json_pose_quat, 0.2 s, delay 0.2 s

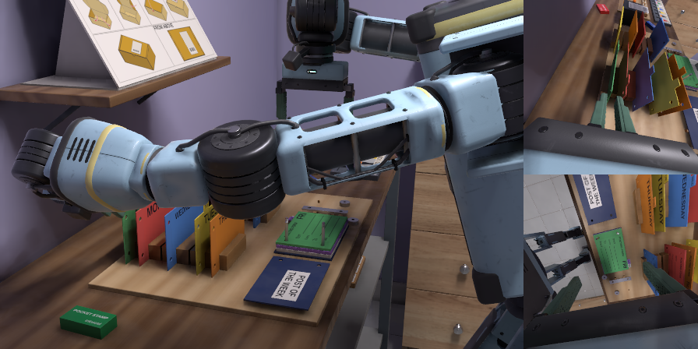R 335 10 1091, 0 0 -100, 100 0 0, 109. L 631 233 977, -1 -77 -64, -100 1 0, 15. Base. Camera 73 1080 1357, 31 -90 -31, -95 -32 0
{"right": {"position": [0.335, 0.010, 1.091], "rotation": [0.000, -0.707, -0.707, 0.001], "gripper": 0.109}, "left": {"position": [0.631, 0.233, 0.977], "rotation": [0.301, 0.639, -0.642, 0.298], "gripper": 0.015}, "base": [0.000, 0.000, 0.000]}

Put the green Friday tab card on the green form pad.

{"left": {"position": [0.630, 0.232, 0.975], "rotation": [0.301, 0.639, -0.642, 0.297]}}
